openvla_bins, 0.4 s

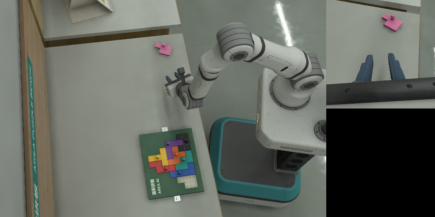R 38 -131 1827, -33 -43 84, 90 -41 14, 28. Base. Camera 1676, 6 -42 -91

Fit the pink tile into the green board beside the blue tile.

117 62 159 124 127 151 65 128 128 128
